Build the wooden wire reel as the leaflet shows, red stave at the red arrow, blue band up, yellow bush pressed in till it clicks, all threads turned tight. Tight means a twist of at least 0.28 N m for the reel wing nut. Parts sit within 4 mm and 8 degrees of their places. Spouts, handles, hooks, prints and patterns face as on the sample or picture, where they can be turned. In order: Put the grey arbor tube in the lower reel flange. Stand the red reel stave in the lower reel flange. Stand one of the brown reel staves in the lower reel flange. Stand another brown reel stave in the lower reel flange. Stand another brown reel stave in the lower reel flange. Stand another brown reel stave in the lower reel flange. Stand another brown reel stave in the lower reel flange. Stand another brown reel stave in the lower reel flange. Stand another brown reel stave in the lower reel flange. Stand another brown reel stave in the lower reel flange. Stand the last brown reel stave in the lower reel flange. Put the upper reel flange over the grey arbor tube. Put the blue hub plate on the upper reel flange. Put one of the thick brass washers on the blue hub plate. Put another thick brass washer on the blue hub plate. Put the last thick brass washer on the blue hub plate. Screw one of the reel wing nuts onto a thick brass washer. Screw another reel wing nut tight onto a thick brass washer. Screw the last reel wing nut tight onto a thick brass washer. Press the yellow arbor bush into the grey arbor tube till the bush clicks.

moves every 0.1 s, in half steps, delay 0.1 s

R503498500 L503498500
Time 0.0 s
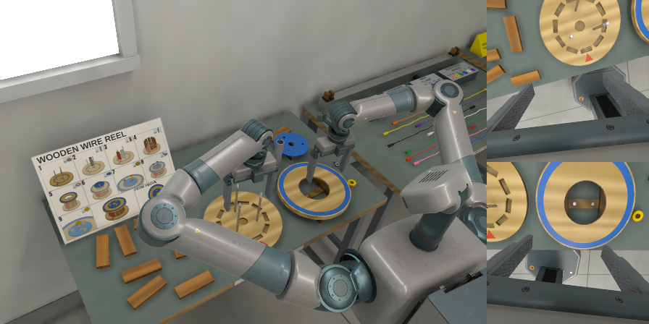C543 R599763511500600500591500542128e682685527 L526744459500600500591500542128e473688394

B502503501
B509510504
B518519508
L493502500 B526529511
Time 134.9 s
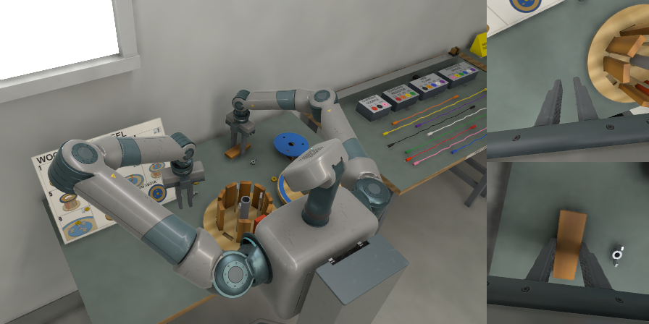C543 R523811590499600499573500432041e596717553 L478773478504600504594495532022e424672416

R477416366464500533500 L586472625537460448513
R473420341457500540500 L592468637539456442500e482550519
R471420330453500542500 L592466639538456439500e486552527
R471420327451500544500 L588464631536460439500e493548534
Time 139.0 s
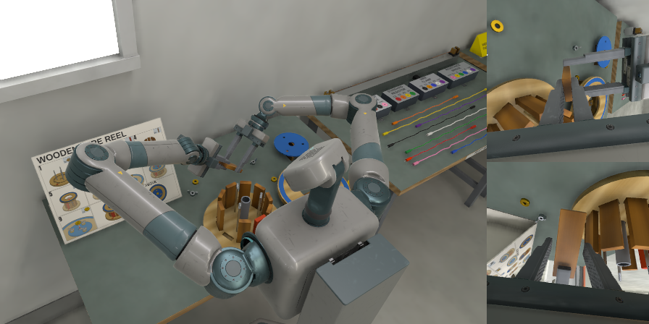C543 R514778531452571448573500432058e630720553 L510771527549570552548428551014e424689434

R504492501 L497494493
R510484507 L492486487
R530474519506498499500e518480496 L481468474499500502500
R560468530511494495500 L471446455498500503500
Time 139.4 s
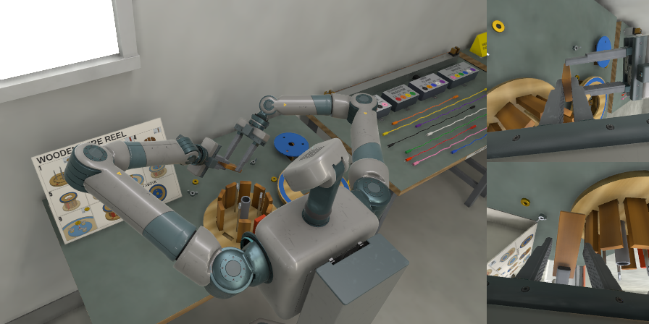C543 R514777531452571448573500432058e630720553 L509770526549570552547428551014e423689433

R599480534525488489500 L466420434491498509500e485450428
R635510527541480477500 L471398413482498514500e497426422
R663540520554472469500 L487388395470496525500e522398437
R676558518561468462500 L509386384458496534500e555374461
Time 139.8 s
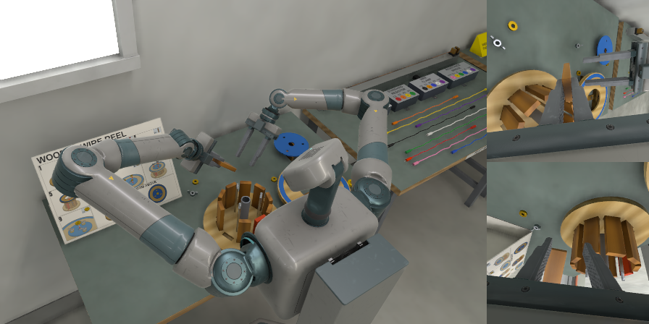C543 R530776537461581456578504437058e639714551 L504758516545575549550434556014e421682423

R682562517562466461540 L525398375451494541500e584362486
R684562521562466458540 L536418366445494547500e604362505
R669564517556468459531 L544454359444492548500e616376523
R643570516547472465500 L546498353445492547500e623394541
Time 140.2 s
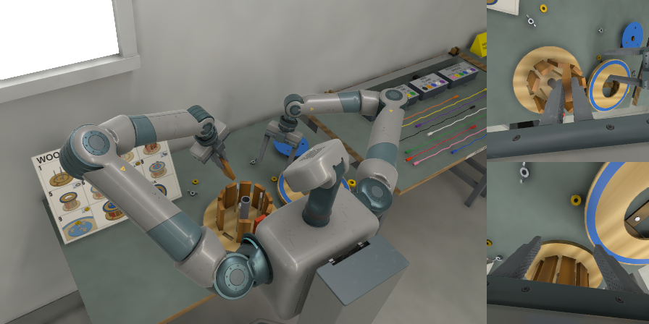C543 R559786540484597482589506454104e652708546 L507743497525593528559462571014e432661417

R601570510534480473500 L542550365451492541500
R558562505 L529598393462494532500
R524546500 L517634428475496521500
L506654460
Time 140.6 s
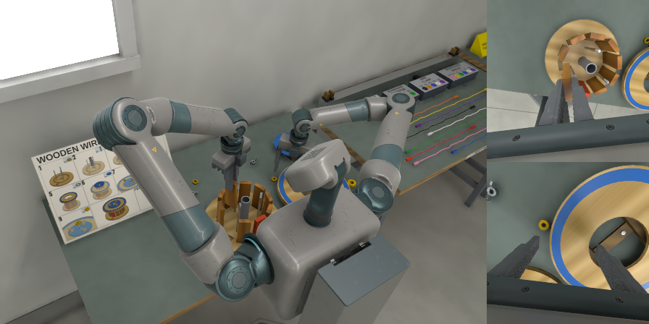C543 R575797542499600499594501465104e658710544 L514751477503600504561495579014e450646425

R500510497 L502654480e540542599
L501642488499500502500e536546594
L500614493e533542578
L502584494
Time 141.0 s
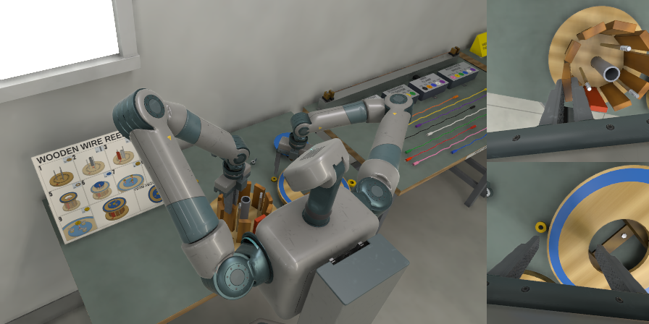C543 R575799542500600500594500465104e658711544 L515775474500600499561500580014e457652441

L501552496
L500526497
hold
hold
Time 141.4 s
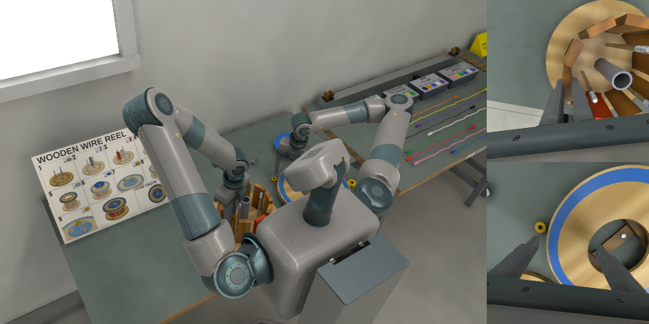C543 R575799542500600500594500465104e658711544 L515784474500600500561500579014e460656449

hold
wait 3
R497498498
hold
hold
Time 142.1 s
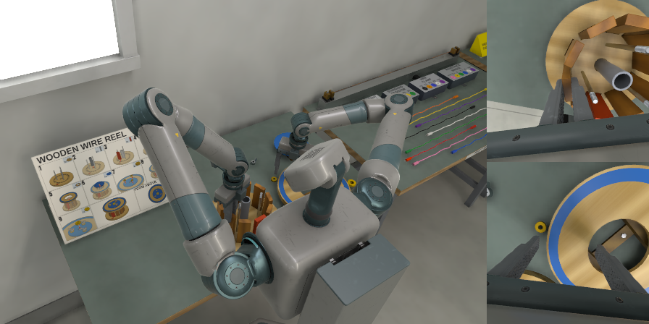C543 R575799542500600500594500465104e658711544 L515784474500600500561500579014e460656449

hold
hold
R501518496
R501536496501498498500 L498500496
R502546497 L497504498
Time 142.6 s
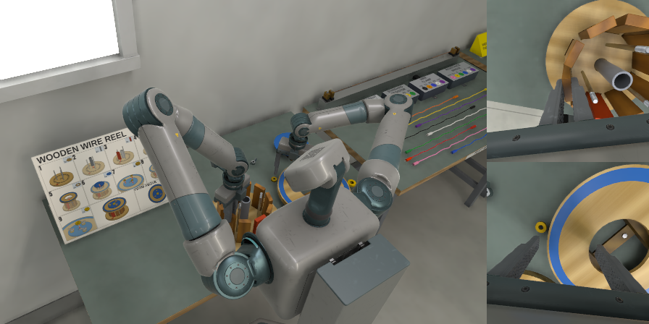C543 R575800542500600500594500465104e657711544 L515784474500600500561500579014e460656449

R501542498 L497510498
R501530498500500500500 L500512497
R500518497500500500467 L500512497
L500514497
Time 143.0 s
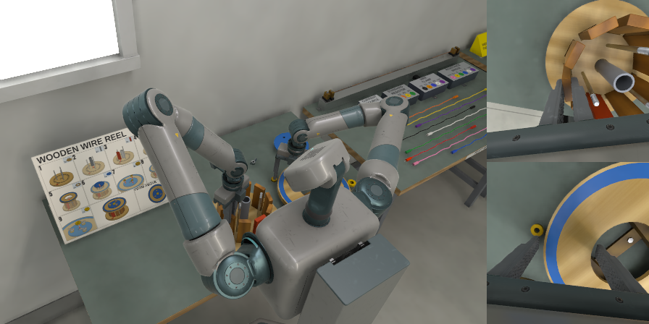C543 R575807542500600500594500466103e656715545 L515786474500600500561500580014e460657450

L500512497
L500510497
hold
hold
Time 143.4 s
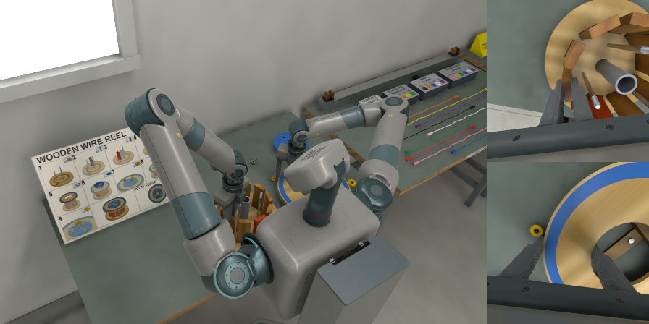C543 R575807542500600500594500466085e656715546 L515787474500600500561500579014e460658451

hold
L500498497
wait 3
R500488497 L500500497500500500510
R500472497 L498500496500500500508
R500440497 L498492496
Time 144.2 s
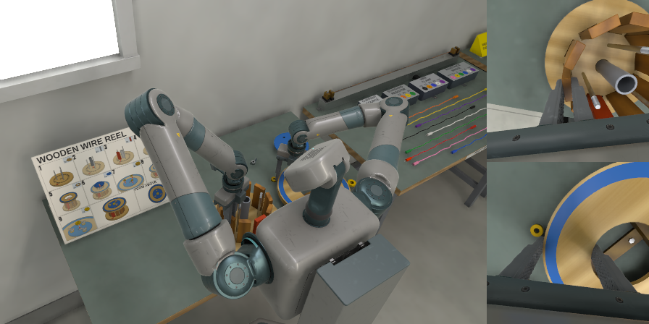C543 R575807542500600500594500466085e656715545 L515787474500600500561500579016e461658451

R501406496500502497500 L499478494
R491368491500510497500e495442494 L499450494
R482350484500520497500e483430496 L494426491
R461342475500540497500e462420502 L475416473
